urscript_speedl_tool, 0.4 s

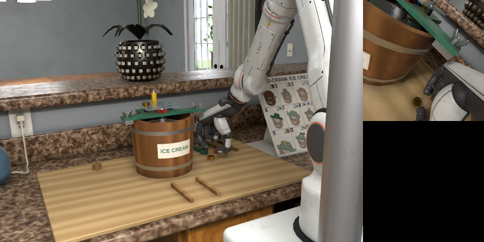R 96 394 1159, 0 100 0, -69 -1 72, 19, tips 24 38 154, 24 94 156, 9 62 105, -14 57 94, -30 55 84. Base. Camera 430, -1 24 97, 100 3 0

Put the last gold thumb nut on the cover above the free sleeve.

speedl(in_tool([0.007, 0.004, 0.015, 0.00, 0.00, 0.00]), a=5)
rq_move(221)
set_thumb([0.000, 0.000, 0.000])
set_index([0.000, 0.000, 0.000])
set_middle([0.000, 0.000, 0.000])
set_ring([0.000, 0.000, 0.000])
set_little([0.000, 0.000, 0.000])
set_base([0.000, 0.000, 0.000])
